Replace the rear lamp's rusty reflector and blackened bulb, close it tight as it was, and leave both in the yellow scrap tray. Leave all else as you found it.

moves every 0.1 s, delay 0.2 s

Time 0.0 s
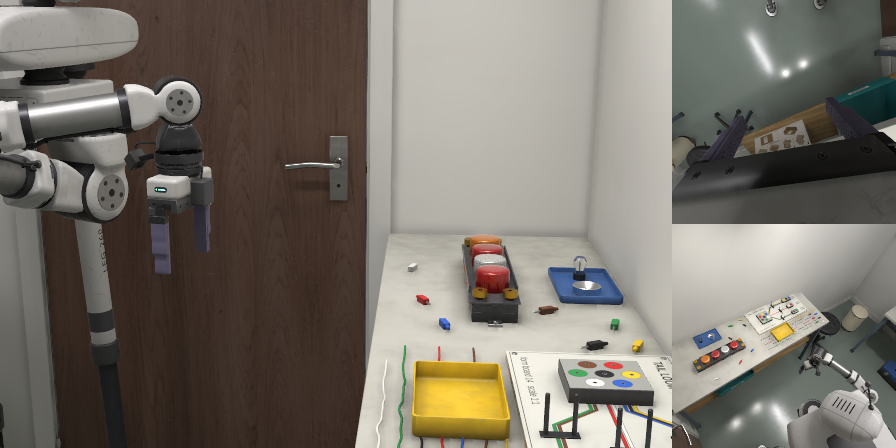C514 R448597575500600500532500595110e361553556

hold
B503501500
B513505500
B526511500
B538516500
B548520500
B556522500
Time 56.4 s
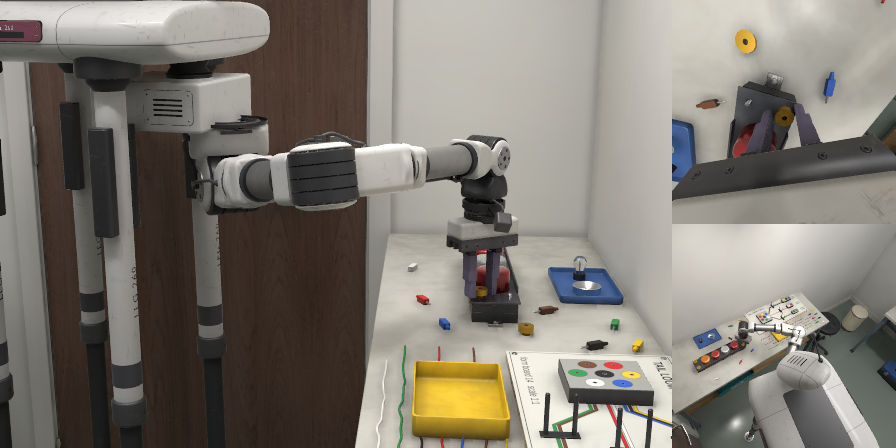C514 R563624620500600500405500468030e500561558

R501500500500511500500
R500499500500477500500
R501500500500452500500
R501500500500440500500
R501500500500437501500e503516498
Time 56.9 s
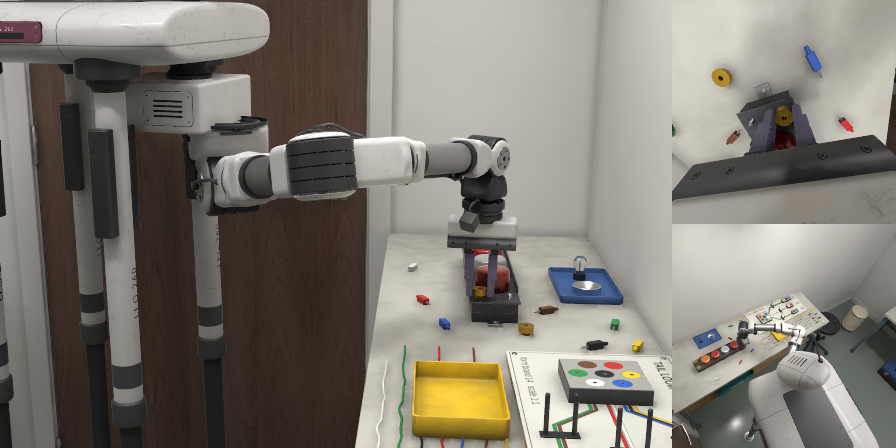C514 R563624620500600500401500511024e500559559

R501500500500436501500
R501500500500436501500
R500500500500437501500
R500500500500437501500
R500500500500437501500
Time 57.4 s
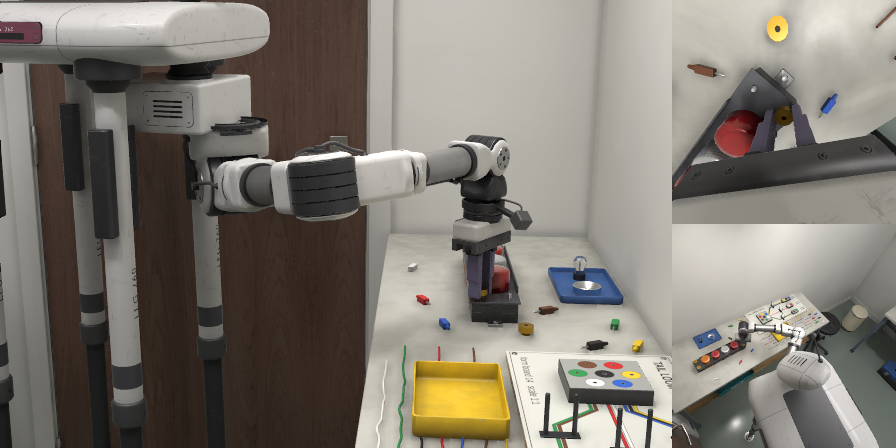C514 R563624620500600500444500417023e500566557

R500500500500437501500e503512500
R500500500500437501500
R500500500500436501500
R500500500500436501500
R500500500500437501500
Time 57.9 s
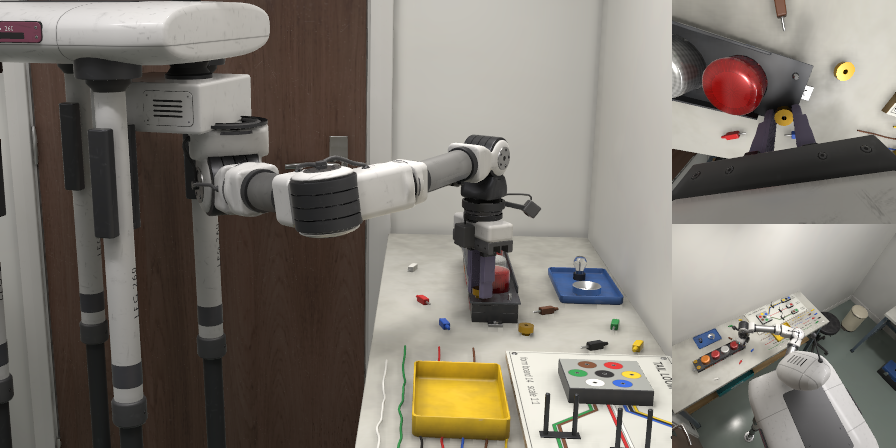C514 R563624620500600500550500413023e501571557

R500500500500437501500e503510501
R500500500500437501500
R500500500501437501500
R500500500501437502500
R500500500500437502500
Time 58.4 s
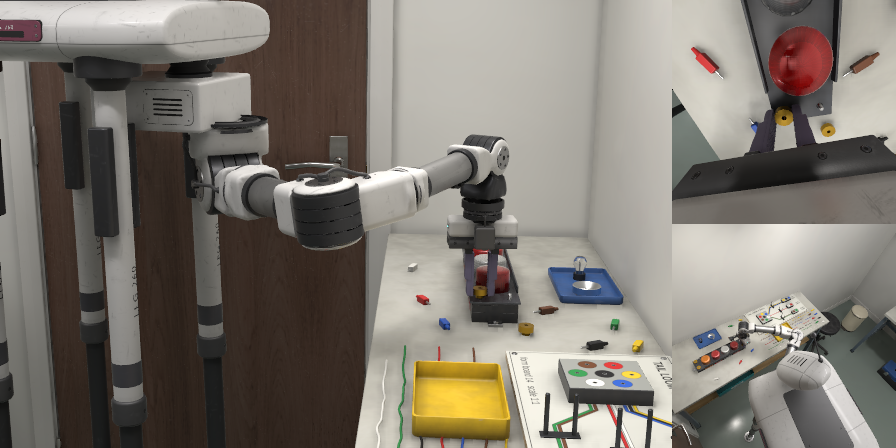C514 R563624620501600499600499507023e501575557

R500500500500437501500e502508501
R501500500500437501500
R501500500500437501500
R501500500500437501500
R501500500500441501510
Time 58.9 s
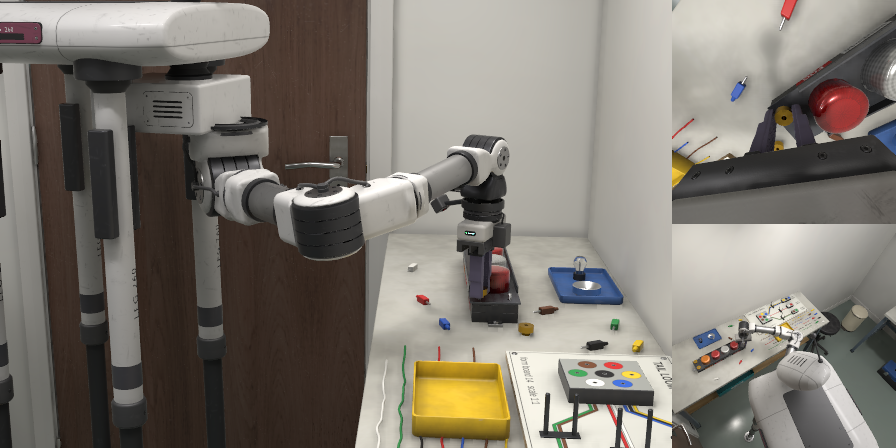C514 R563624620500600500537499593023e502578557

R501500501500461500507
R501500501500483500500
hold
hold
hold
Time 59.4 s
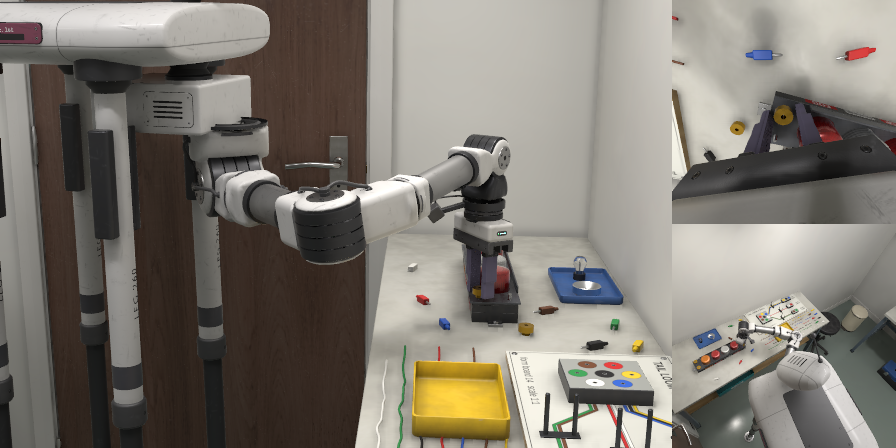C514 R564624620500600500460500592030e502579557

hold
R500500499499525500500e498485499
R500500499499550499500e496477499
R500500499499562499500
R499500500500563499500
R500499500500563499500
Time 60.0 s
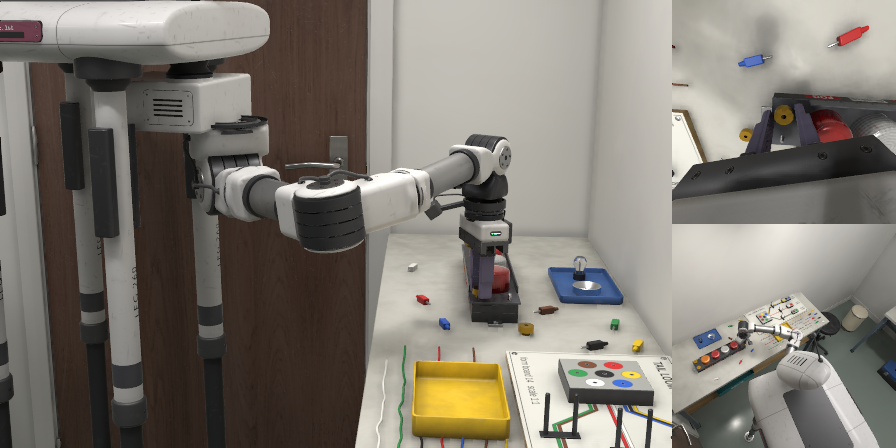C514 R564624620500600499492501600030e502574557

R500500501500563499500
R500500500500563499500
R500500500500563499500
R500500500500563499500
R500500500500563499500e499493500
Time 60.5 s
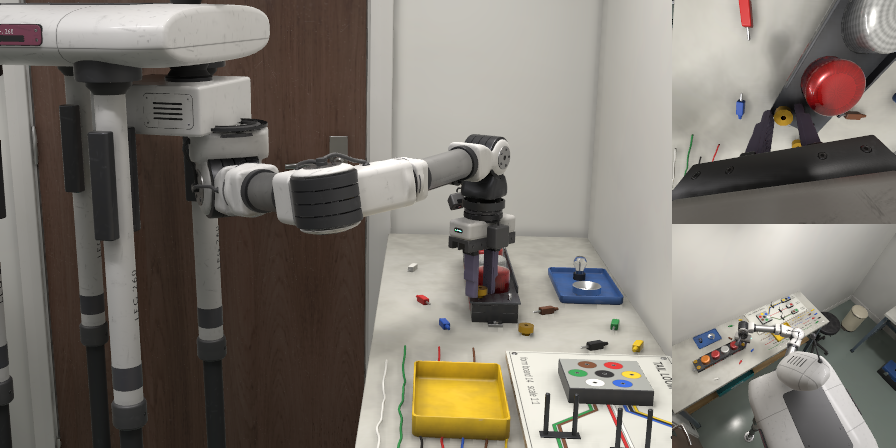C514 R564624620500600499586500551030e501569557

R500499500500563499500
R500500500500563499500
R500500499500563499500
R500500499500563499500
R500500500500563499500e500496501
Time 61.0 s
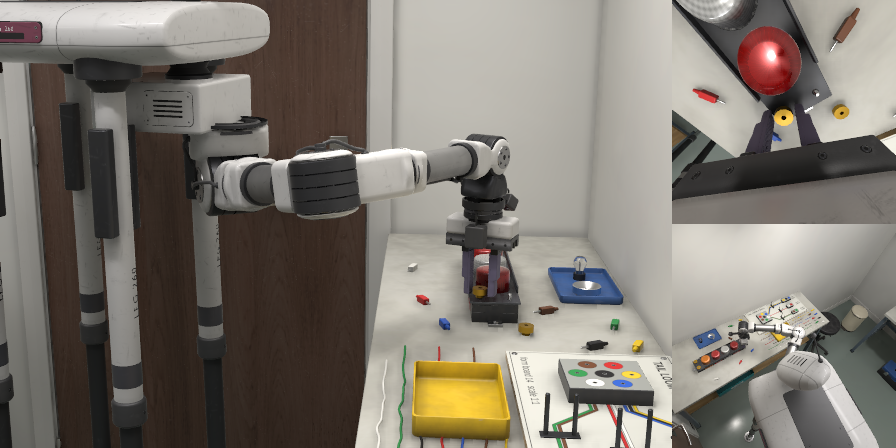C514 R563624620500600500584500446030e500564558

R500500500500563499500
R500500500500563500500
R500499500500564500500
R500500500500563499500
R500500500499563499500
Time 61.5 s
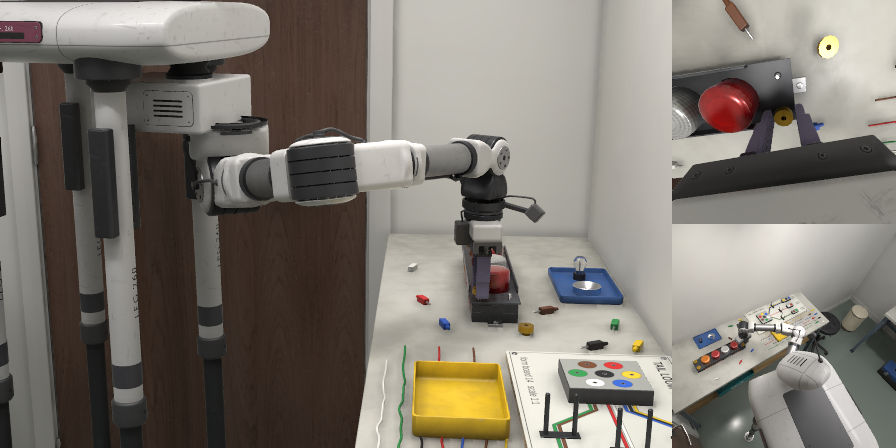C514 R563624620500600500488500401030e500560558

R500500500500563499500
R501499500500563499500e499487504
R500499500500563499500
R500500500500559500470
R500500500500538500500
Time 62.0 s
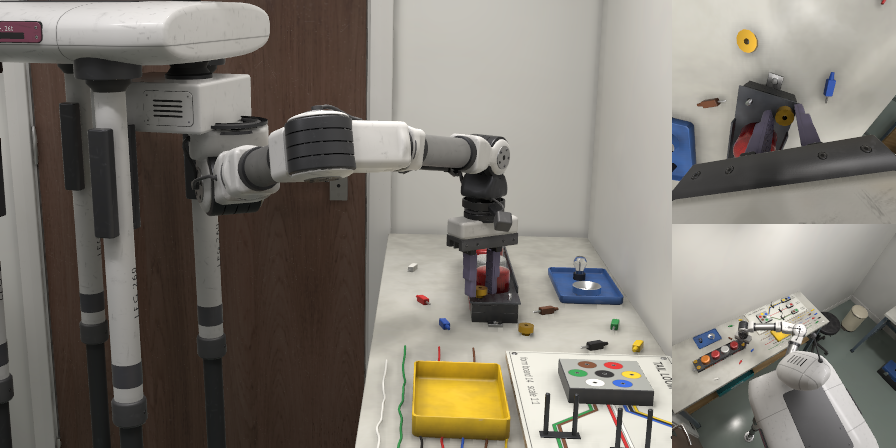C514 R564624620500600500405500467030e499552560

R500500500500511500500
R500500500500478500500
R500500500500452501500
R501499499500439501500
R501499500500437501500
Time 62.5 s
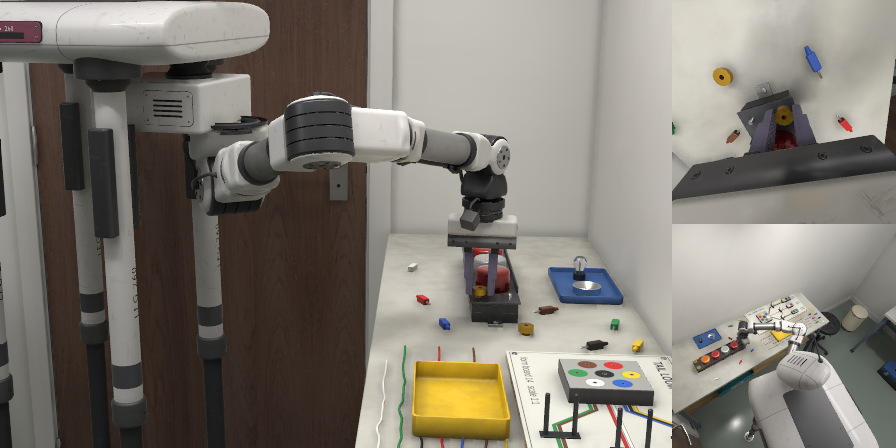C514 R563624620500600500401500510024e499549562

R501499500500437501500e502518495
R501499500500436501500
R501498500500436501500
R501498500500437501500
R501498500500437501500
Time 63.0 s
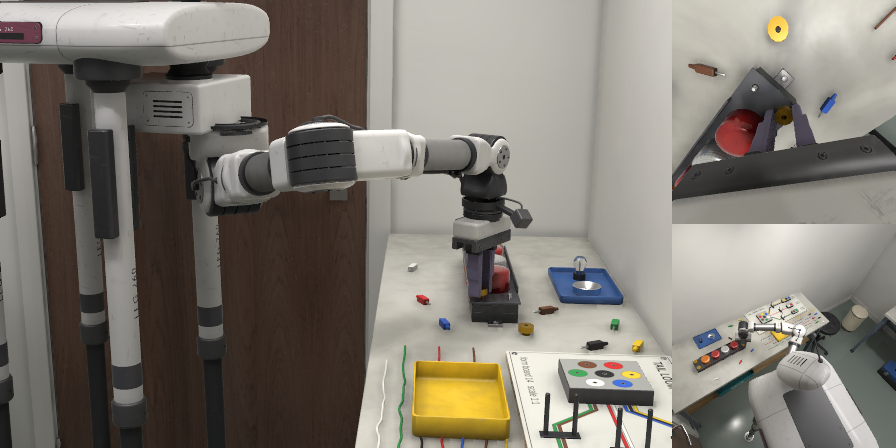C514 R563624620500600500445500416023e499557559

R501498500500436501500e503515498
R501498500500436501500
R501498500500437501500
R501498500500437500500
R501499500501436500500
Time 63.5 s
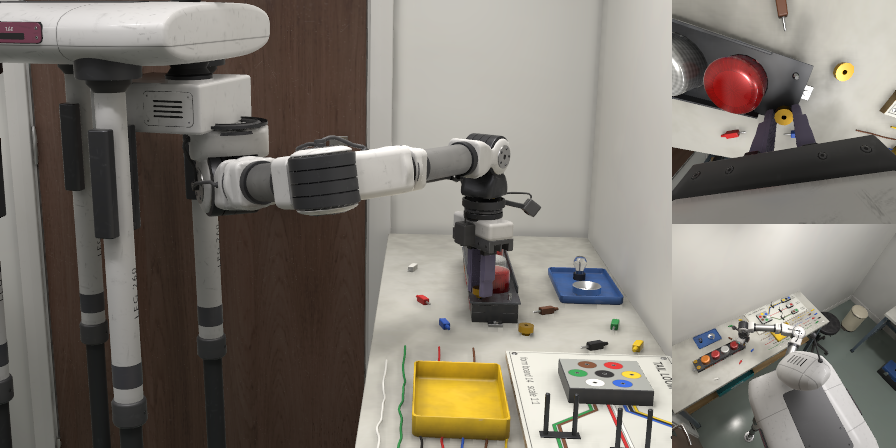C514 R563624620500600500551500414023e500564558

R501499500501436501500
R501499500500437501500
R501499500500437501500e502514499
R501499500500436501500
R501499500500436501500
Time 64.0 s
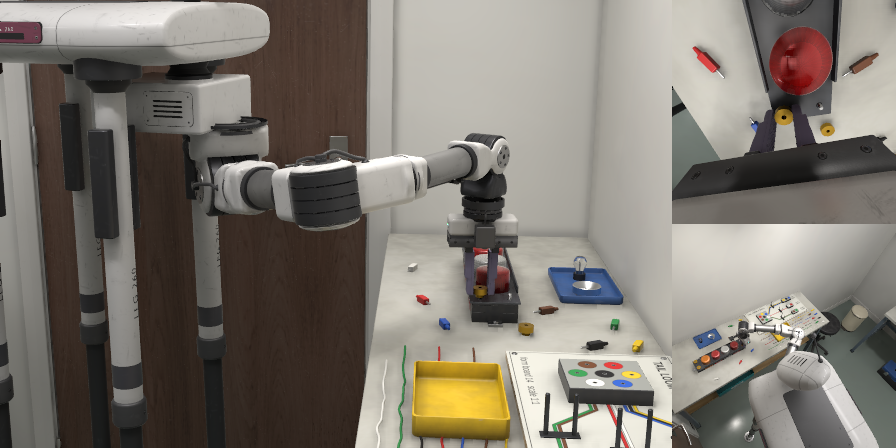C514 R563623620500600499600500508023e501569557

R501499500500437501500
R500500500500437501500
R500500500500437501500
R500500500500437501500
R500500501500441501500e503510501
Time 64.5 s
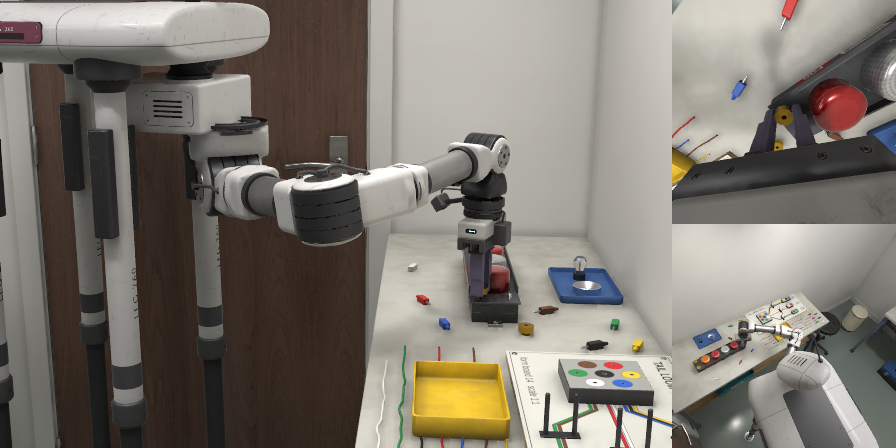C514 R563623620500600500537500593023e501574557

R500500501500461501500
R500500500500484500500
hold
hold
R500495500
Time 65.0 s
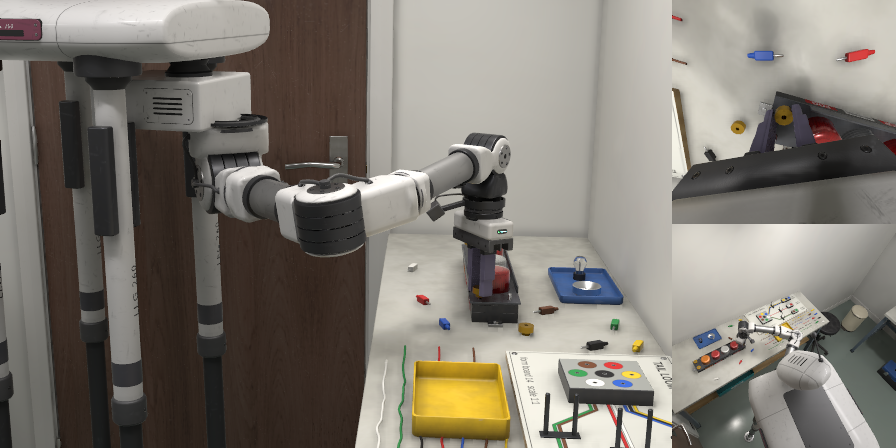C514 R563623620500600500459500591023e502577557

R500490500500503500500
R499487495500515500500
R498488490500529500500
R498492488500541500500
R498496488500549500500
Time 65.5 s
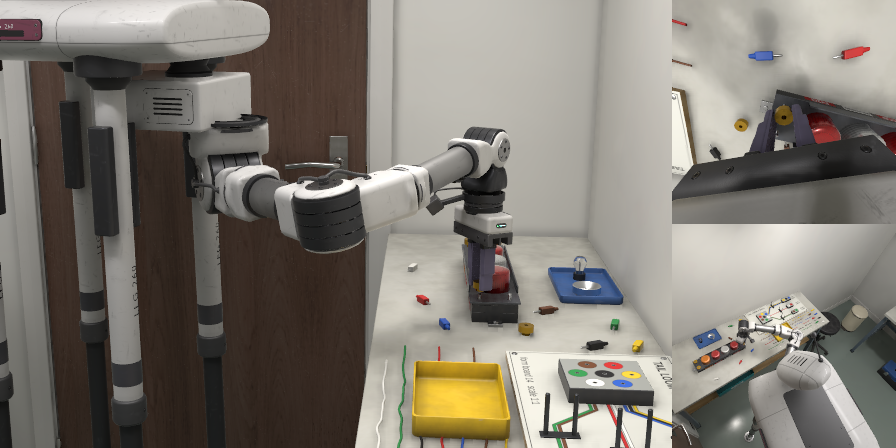C514 R563620620500600500467500594023e502575557

R497499487500552500500
R497499486500553499500
R496500485499553499500
R496500485499552500500
R497501485500552500500
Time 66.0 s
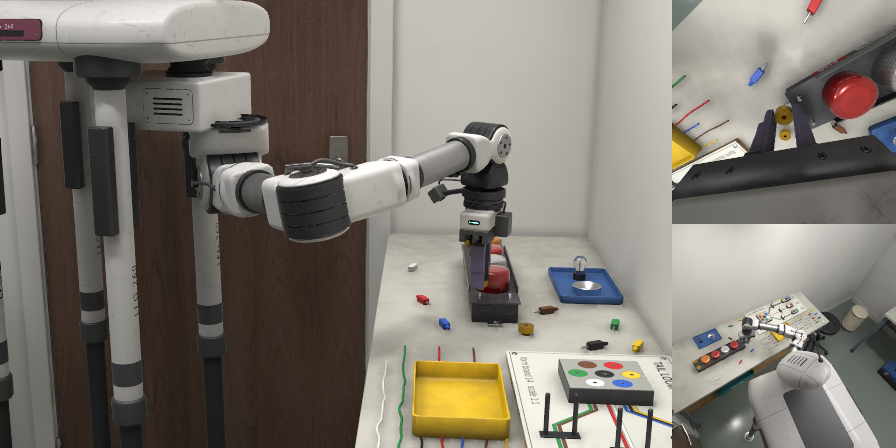C514 R562618613500600500548500588023e496571555

R497502485500553499500
R497504486500553499500
R497505488500550499500
R498513488500541500500
R497521489499530500500
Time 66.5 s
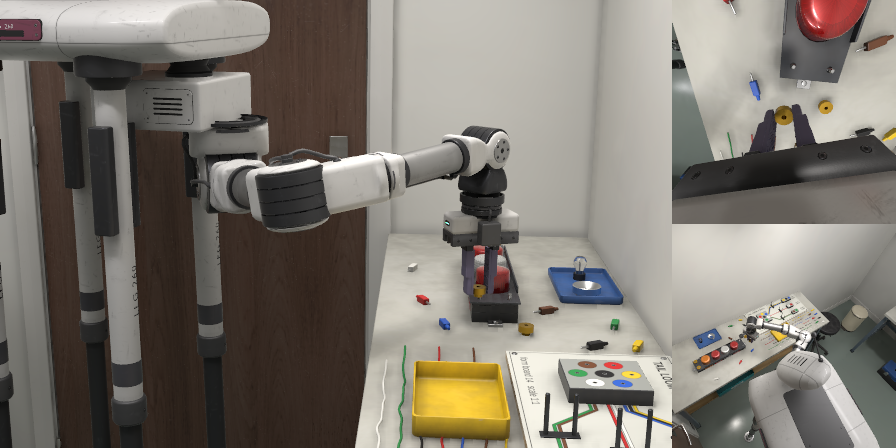C514 R560619606500600500599500514023e489567552

R498528492499521500500
R499529497500516499500
R500524500500509500500
R500517500500503500500
R500508500
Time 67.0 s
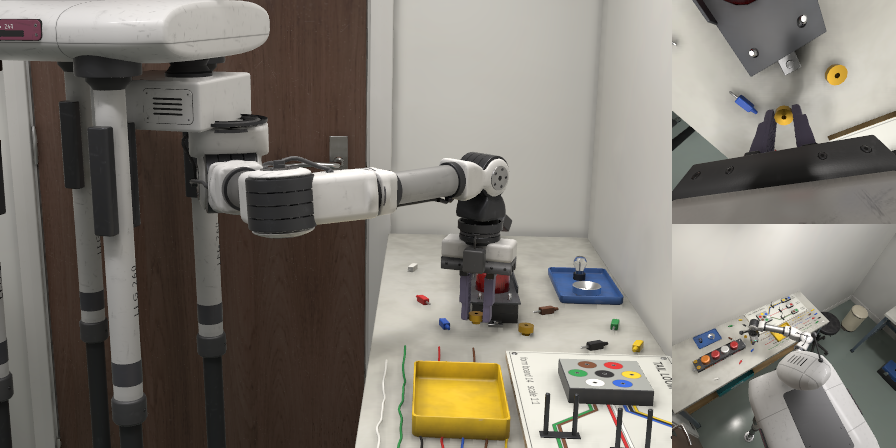C514 R559630601500600500592500462023e486570551

hold
hold
R500500500
hold
hold
hold
